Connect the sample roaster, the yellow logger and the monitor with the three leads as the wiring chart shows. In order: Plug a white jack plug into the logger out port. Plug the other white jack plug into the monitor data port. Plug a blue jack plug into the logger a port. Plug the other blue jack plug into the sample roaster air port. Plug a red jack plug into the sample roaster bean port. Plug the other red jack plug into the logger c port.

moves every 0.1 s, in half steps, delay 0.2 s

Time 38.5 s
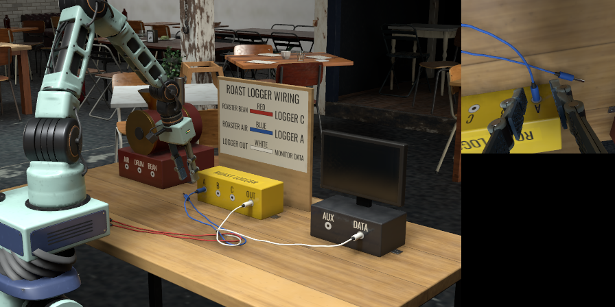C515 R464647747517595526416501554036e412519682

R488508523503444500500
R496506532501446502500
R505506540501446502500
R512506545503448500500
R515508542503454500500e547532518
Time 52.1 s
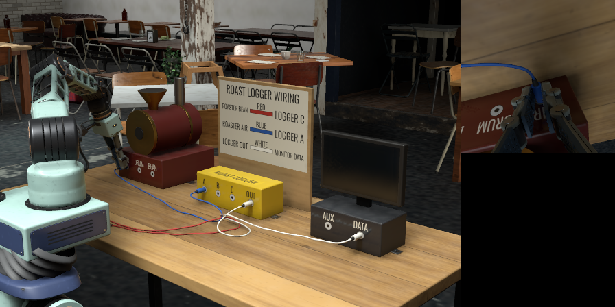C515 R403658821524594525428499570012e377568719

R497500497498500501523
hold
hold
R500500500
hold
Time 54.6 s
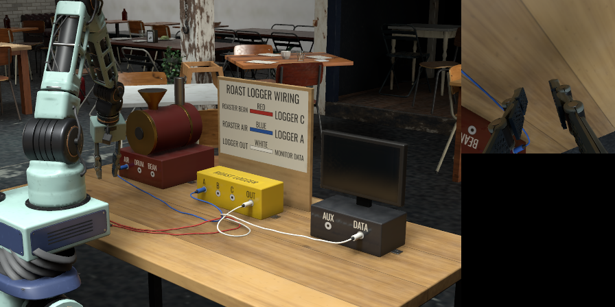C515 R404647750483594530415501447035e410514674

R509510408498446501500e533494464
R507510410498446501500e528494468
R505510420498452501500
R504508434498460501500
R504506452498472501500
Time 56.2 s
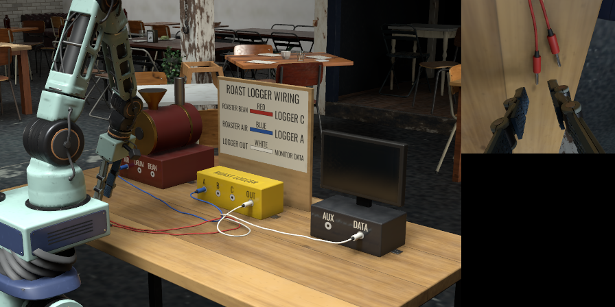C515 R407653719470594517450500414028e422512662

R505530490502522499500
R503536495500516500500
R502538496500510500500
R502536499500504500497
R500530500
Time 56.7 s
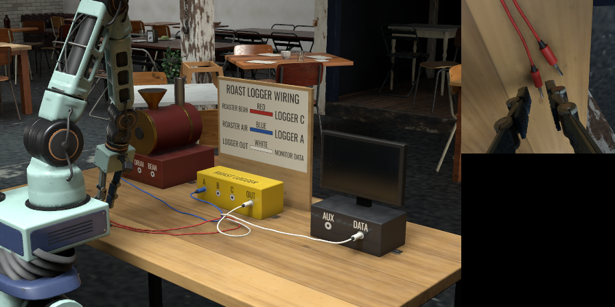C515 R409661717474594523433499426025e429516665

R498524501
R500514500
hold
R500500500
hold
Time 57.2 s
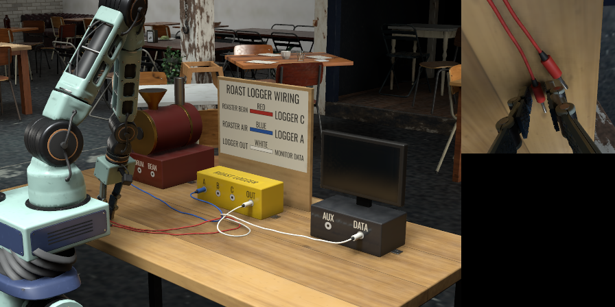C515 R409667716474594523432500426022e436520668

hold
hold
R500500500500500500478
hold
hold
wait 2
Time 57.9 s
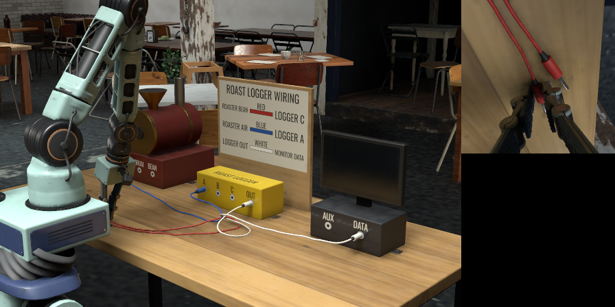C515 R409667716474594523432500426013e436520668

hold
R500488500
R500468500
R501448510500506500500
R501434528500520500500
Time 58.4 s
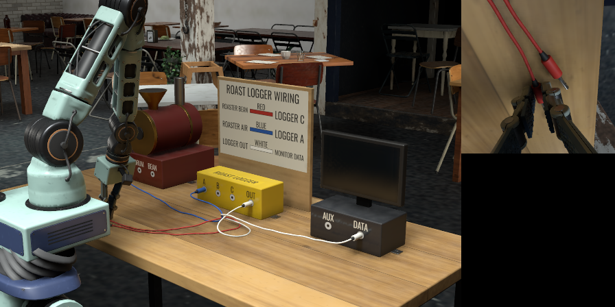C515 R409665716474594523432500426013e432517666

R500440550499534498500
R500458568500546500500
R502476580500554500500
R503482584500558500500
R501484581502556499500
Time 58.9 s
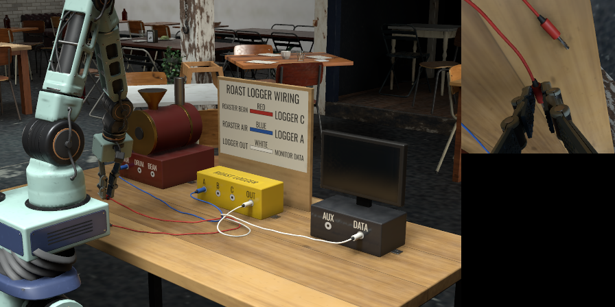C515 R409652728482594529414500448013e414510664

R501486578502556499500
R501492578502556499500
R501502578502556499500
R501512578502556499500
R501518578502556499500
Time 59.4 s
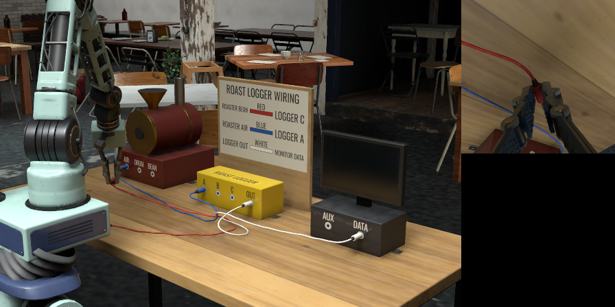C515 R409648750499594534400500498013e396514676

R499524579502558499500
R499528579502558499500
R501526575502554499500
R500522565503546500500
R500516550503536500500
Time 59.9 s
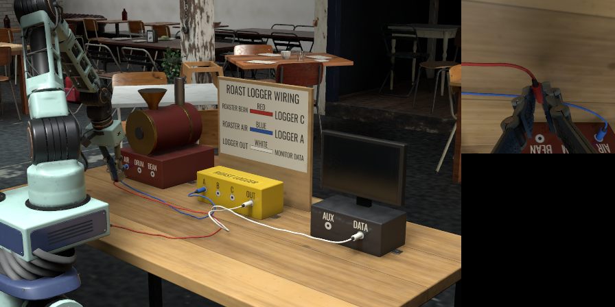C515 R409654771517594529413501549013e372530693

R501512536502526499500
R500508521502516499500
R499504508
hold
hold
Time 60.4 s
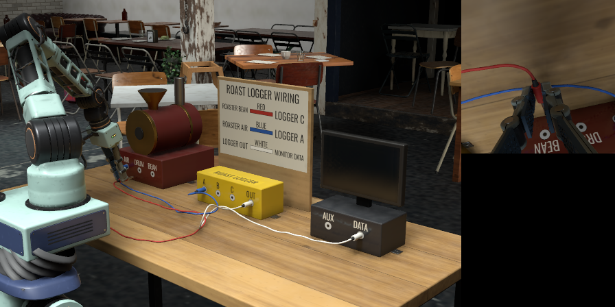C515 R409658782524594524428500570013e364540699

hold
hold
R518500506500502500500
R537502513
R548502519501504502500
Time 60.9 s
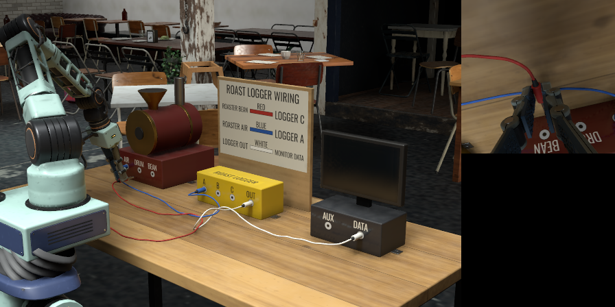C515 R410657782525594525429500570013e365541700

R549502524
R540500526
R532500525
R524500522
R518500518
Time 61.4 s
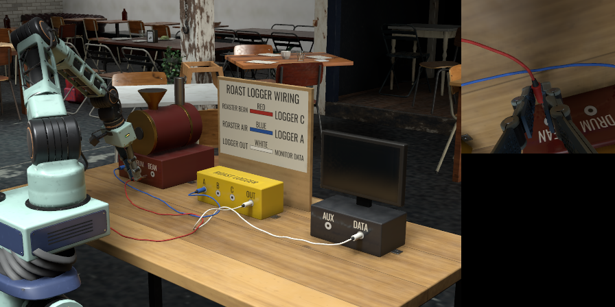C515 R422658789524594524430500571013e373544706

R513498515
R512500511
R509500508
hold
hold
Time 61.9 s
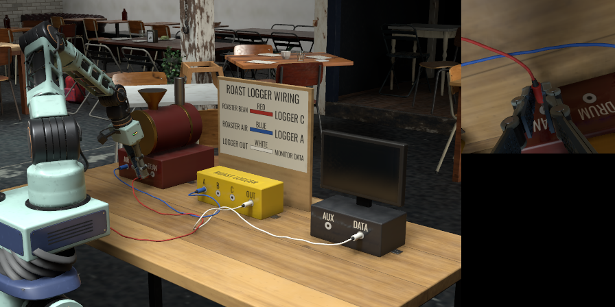C515 R425658792524594525430499571013e376546708

hold
R505500506
R510498512500502500500
R516498515
R518498518502500499500
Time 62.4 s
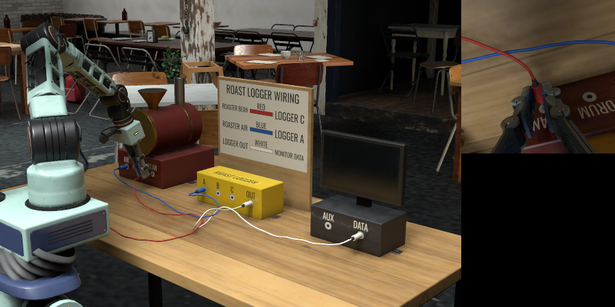C515 R426658793524594524430500572013e376547709

R519498516
R521498519
R524498522
R521498519
R516498513
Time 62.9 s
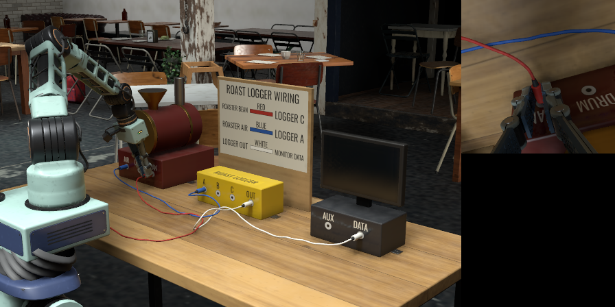C515 R428658796523594523430500572013e379549711

hold
hold
R509498508
R505498503503500497500
R502500499
R497500497
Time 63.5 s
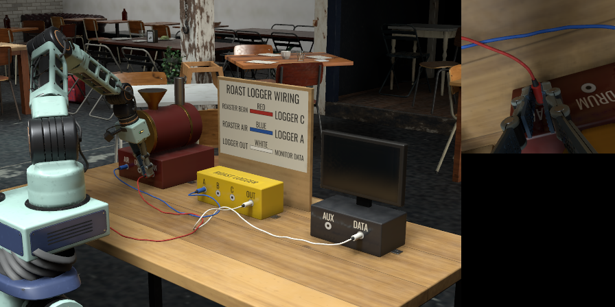C515 R428658796523594523430500571013e379549711

hold
hold
R497500497498500501523
hold
hold
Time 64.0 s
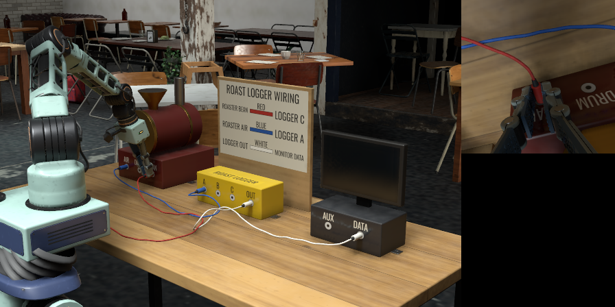C515 R428658796524594524430500571015e379549711

hold
R500500500
hold
R496490495
R487474488
R475456471500494500500
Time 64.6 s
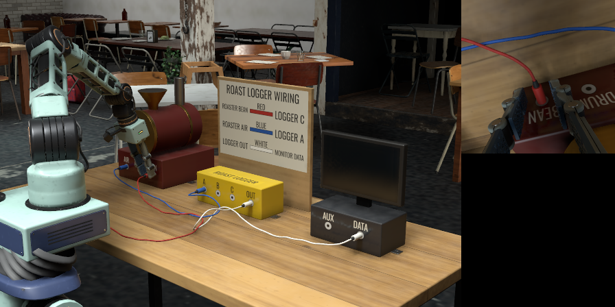C515 R428657796524594524430500571036e378548710

R467444452500486500500e480438449
R467452436500470500500
R473476428499456498500
R479494423497446500500
R479500423498444501500
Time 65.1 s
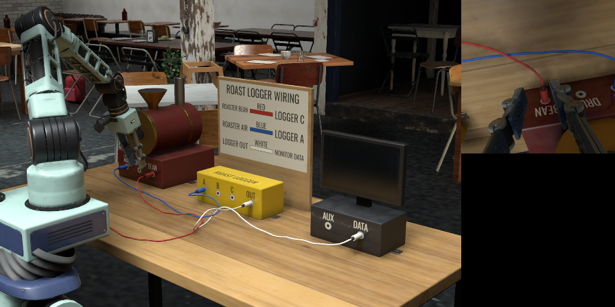C515 R420646780517594530414500551036e378531696

R479498420498442501500
R478498419498442501500
R478500422498442501500
R479500423498444501500
R479502423498444501500
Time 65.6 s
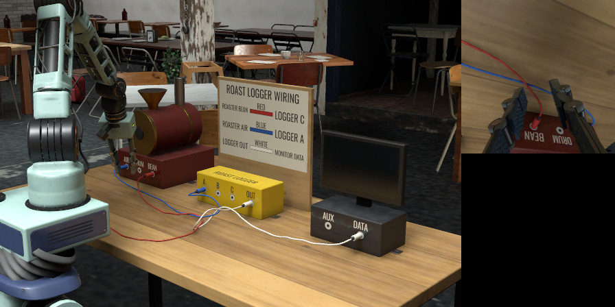C515 R415646760502594534400500504036e397516679

R479504423498444501500
R479508420498442501500
R479508420498442501500
R479510420498442501500
R478510419498442501500e515492477
